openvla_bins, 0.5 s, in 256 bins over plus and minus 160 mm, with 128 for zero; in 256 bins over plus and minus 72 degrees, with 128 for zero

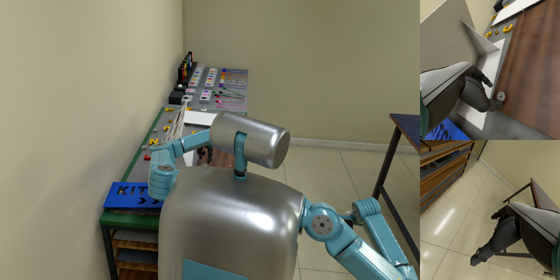R 506 359 1232, -7 91 40, 32 -36 87, 72, tips 15 -12 123, 16 104 124, 6 45 78. L -26 94 1644, -2 86 50, 68 38 -62, 24, tips 16 -19 125, 15 -74 126, 7 -43 74. Base. Camera 1820, 2 -86 -50

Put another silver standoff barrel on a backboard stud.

145 115 140 129 130 129 147 128 137 129 128 118 129 128 128 128 130 137 106 128 128 128 66 128 128 128 128 128 128 128 128 128 128 128 128
